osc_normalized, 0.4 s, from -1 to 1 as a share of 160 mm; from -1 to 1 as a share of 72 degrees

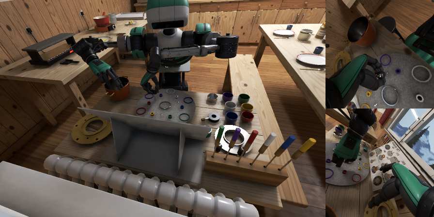R 546 -250 886, 14 21 -97, 55 79 26, 96, tips 15 -12 123, 23 106 124, 6 106 125, -10 40 67, -21 39 60. L 451 -74 782, 8 30 -95, 26 92 31, 20, tips 16 -29 124, 23 -63 125, 6 -63 125, -10 -41 57, -21 -41 52. Base. Camera 1123 77 1261, -73 -12 -67, -10 99 -7

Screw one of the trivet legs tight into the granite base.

[0.000, 0.000, 0.000, 0.000, 0.000, 0.000, -1.00, 0.000, 0.000, 0.000, 0.000, 0.000, 0.000, 0.000, 0.000, 0.000, 0.000, 0.000, 0.000, 0.000, 0.000, 0.000, -0.010, 0.006, -0.001, 0.001, 0.002, -0.630, 0.91, 0.000, -0.014, -0.003, 0.001, -0.007, 0.001, 0.000, 0.000, 0.000, -0.001, -0.006, -0.004, -0.003, -0.006, -0.004, 0.000, 0.000, 0.000]
